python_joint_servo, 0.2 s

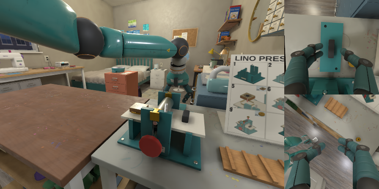R joints 57 70 -27 134 -91 85 -78, 376 -161 216, 21 37 -91, 87 -50 0, 32, tips 0 -25 145, 12 24 147, -12 24 147. L joints 71 49 -53 63 -119 74 -41, 660 333 66, 33 11 -94, 37 -93 2, 44, tips 0 31 145, 12 -30 147, -12 -30 146. Torso joints 474. Base. Head 46 19. Camera 173 67 268, 66 68 -32, 72 -70 0
right.servo_j([0.991, 1.216, -0.466, 2.331, -1.580, 1.487, -1.364])
right.gripper.move(0.032)
right.move_thumb(0.000, -0.025, 0.145)
right.move_index(0.012, 0.024, 0.147)
right.move_middle(-0.012, 0.024, 0.147)
left.servo_j([1.245, 0.863, -0.932, 1.096, -2.085, 1.287, -0.721])
left.gripper.move(0.044)
left.move_thumb(0.000, 0.031, 0.145)
left.move_index(0.012, -0.030, 0.147)
left.move_middle(-0.012, -0.030, 0.146)
torso.move(0.474)
base.move(0.000, 0.000, 0.000)
head.move(0.800, 0.326)

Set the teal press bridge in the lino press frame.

right.move_index(0.012, 0.025, 0.147)
right.move_middle(-0.012, 0.023, 0.147)
left.servo_j([1.240, 0.848, -0.941, 1.074, -2.093, 1.275, -0.726])
left.gripper.move(0.035)
left.move_thumb(0.000, 0.027, 0.145)
left.move_index(0.012, -0.024, 0.147)
left.move_middle(-0.012, -0.027, 0.146)
head.move(0.798, 0.326)
